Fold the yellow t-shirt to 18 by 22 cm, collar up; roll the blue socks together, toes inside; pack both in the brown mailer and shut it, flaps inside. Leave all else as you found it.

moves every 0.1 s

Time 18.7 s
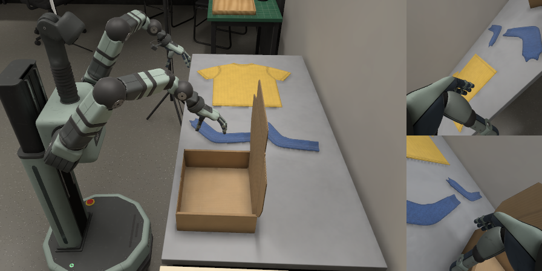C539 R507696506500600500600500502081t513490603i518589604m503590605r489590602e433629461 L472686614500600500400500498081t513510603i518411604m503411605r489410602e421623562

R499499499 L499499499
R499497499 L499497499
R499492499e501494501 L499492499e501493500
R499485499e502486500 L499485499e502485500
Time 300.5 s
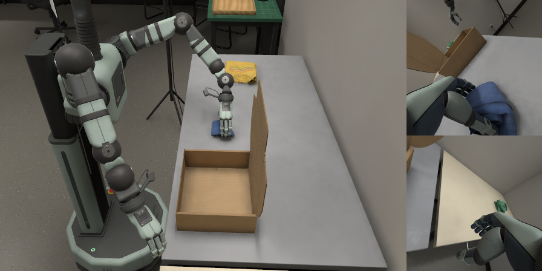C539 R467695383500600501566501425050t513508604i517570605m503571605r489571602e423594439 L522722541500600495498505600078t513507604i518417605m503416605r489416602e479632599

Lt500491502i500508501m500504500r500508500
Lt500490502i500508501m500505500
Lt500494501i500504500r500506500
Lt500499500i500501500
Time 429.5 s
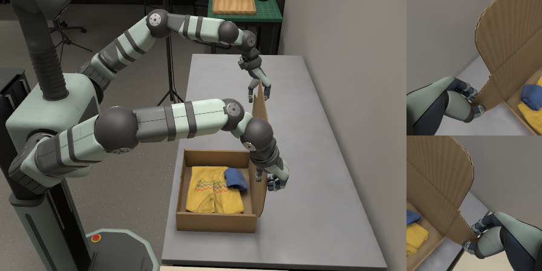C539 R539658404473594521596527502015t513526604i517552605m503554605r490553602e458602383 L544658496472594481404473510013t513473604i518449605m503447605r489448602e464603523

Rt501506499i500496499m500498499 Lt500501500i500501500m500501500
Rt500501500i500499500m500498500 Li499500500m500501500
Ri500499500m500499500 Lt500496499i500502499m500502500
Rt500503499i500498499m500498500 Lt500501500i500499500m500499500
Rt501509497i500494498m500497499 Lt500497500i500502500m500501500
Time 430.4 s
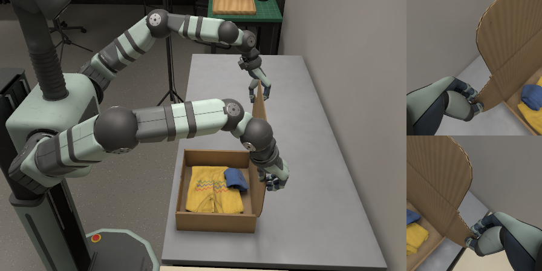C539 R539658404473594521596527502002t513534602i518547604m503549604r490551602e457602383 L544658496472594481404473510003t513467602i518453604m503450604r489449602e464603523

Rm500499500 Lt500498500i500501500m500500499r500505500
Rt500504499 Lt501491497i500506498m500503498r500506500
Rt500505499i499496499m500499500 Lm500503499
Rt500506498m500499500 Lt499504501i500498501m500501501
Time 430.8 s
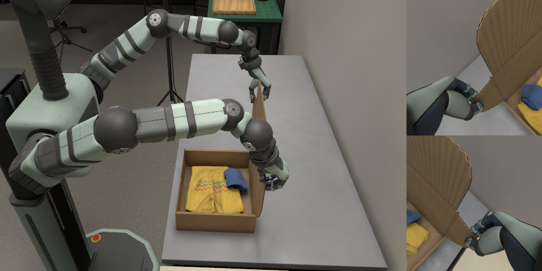C539 R539658404473594521596527502001t513533603i518547604m504548604r489546602e457602383 L544658496472594481404473510002t513467603i518454604m503451604r489453603e464603523

Ri499495499 Li500497501m500502502r500501499
Rt501506498m500498500r500498499 Lm500503501
Ri500495498 Lm500504500
Rt501507498i500495498 Lm500503500
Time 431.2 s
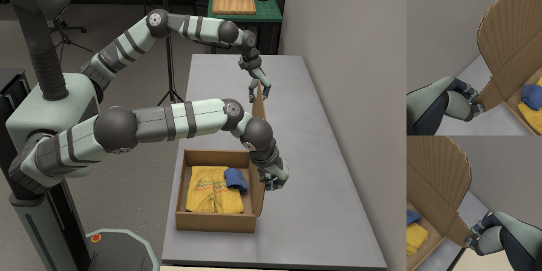C539 R539658404473594521596527502001t513533603i517546605m503547604r489546602e457602383 L544658496472594481404473510006t512471604i518451605m503454605r489455602e464603523

Rr500499500 Lt501496499i500503499m500501499
Rt501508497 Lt501492498i500505499m500502499
Lt501489497i499506498m500502498r501501500
Lt501491497
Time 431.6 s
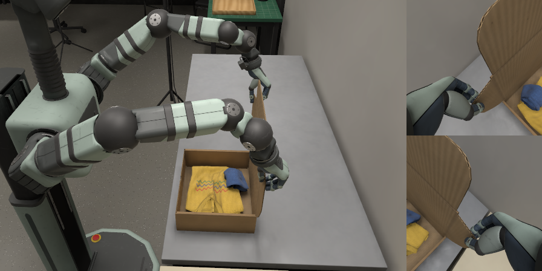C539 R539658404473594521596527502000t513533603i517546605m503547605r489546602e457602383 L544658496472594481404473510000t513468603i517455604m503454605r490455602e464603523

Li500504498m500504498
R498500499 Li500504499
hold
R498500499500501500500
R497500499500504500500 L496500500500497500500
R495499500500507500500 L495500501500493500500
R493499500500510500500 L493499501500490500500
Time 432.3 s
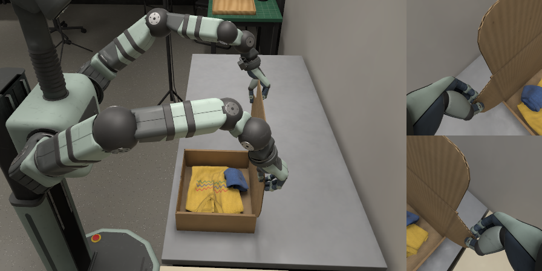C539 R538658404474594523596527497000t513533603i517546605m503547605r489546603e457601383 L544658496473594480404473505000t513468603i517455604m503455605r490455602e464602524

R492500500500512500500 L492499500500487500500
R492500500500515500500 L491499499500485500500
R491499501500516500500 L491499499500484500500
R491499502500517500500r501497499 L491499498500483500500
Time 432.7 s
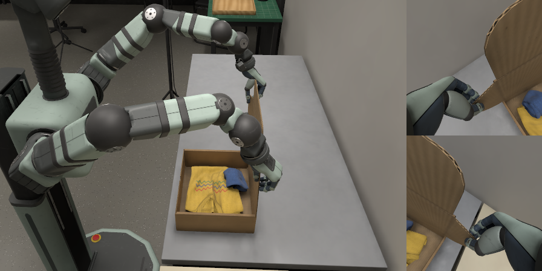C539 R536658405480594528593527476001t513533603i517545604m503547605r489547603e454599381 L541658496478594474405474485001t512469604i517456604m503454605r490454602e461599526

R491499503500518500500 L491499497500482500500t502491497i500501499r500503499
R491499504500519500500i500497499 L490499496500482500500
R491499505500518500500 L490499495500482500500
R491499507500518500500r501495498 L490499494500481501500
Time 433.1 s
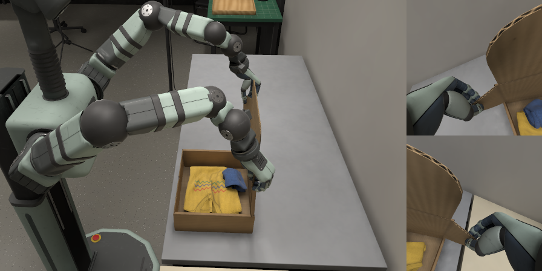C539 R533658405487594531585527454001t511532603i517544604m503547605r489549603e452597381 L538658496485594470411474463001t511469603i517457603m503454605r489452603e459597526

R491500508500518500500 L491499492500482501500t504490497i500499500r500505498
R492500508501517500500 L492499492500483500500
R493499508501516500500 L493499492500484500500
R494499508500514500500t503508498m500498499r500496498 L494499493500486500500
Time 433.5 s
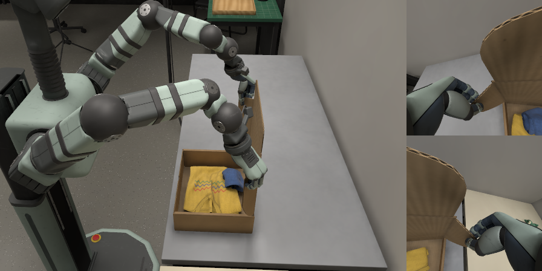C539 R530658407497594534568527432000t512533603i517545604m503548605r490548603e452595385 L535658494494594467426473438000t511467603i517455604m503454605r489453602e459596523

R495500508500512500500 L495500493500488500500t504492498i500502500m501505498
R496500507500509500500 L495500495499490500500
R497500505500507500500 L496500496499493500500
R498500504 L498500496500497500500
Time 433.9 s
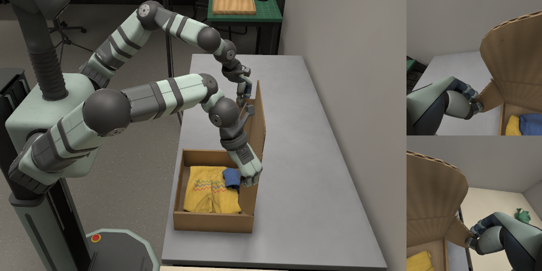C539 R529658409502594533557526422000t512534603i517545605m503547605r489548602e453595388 L534658492499594466436473428000t512467604i518455604m503454605r489454602e459595520

L499500497
hold
hold
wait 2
R499500505501502500500t504507497r501497499 L498500496499497501500
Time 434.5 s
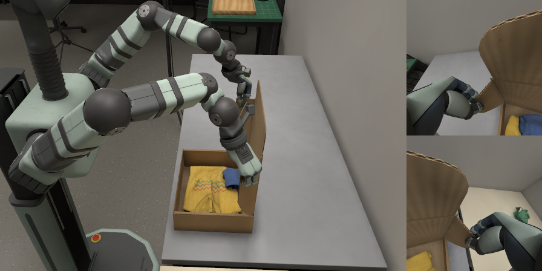C539 R529658409502594533556526422000t512534603i517546605m503547605r489548602e453595388 L534658492500594466437474427000t512467604i518455604m503454605r489454602e459595519

R498501507501505500500 L498500495499494501500
R497501508501509501500 L497500494500491501500e502499484
R496501509501512501500e503500518 L495500493500488501500e500496480
R496501509501514500500e501498522 L495500492500486500500e500497478
